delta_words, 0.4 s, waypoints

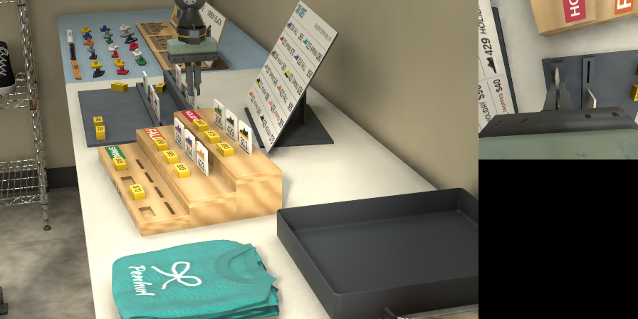R -118 510 1822, 0 100 0, -97 0 -22, 4. Base. Camera 612, -1 35 94, 100 2 0

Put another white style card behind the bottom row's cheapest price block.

R left 10 up 47 near 27 ccw 1 close 4
